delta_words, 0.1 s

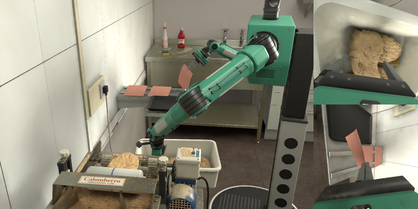R 214 603 2048, -72 69 -10, -69 -72 -9, 1. L -7 935 1407, 1 99 15, 5 -15 99, 110. Base. Camera 1680, 0 39 92, 100 1 0

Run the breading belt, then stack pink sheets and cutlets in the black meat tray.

R left 15 down 2 near 15 tipnear 1 ccw 9 close 1 L right 1 down 23 tipaway 1
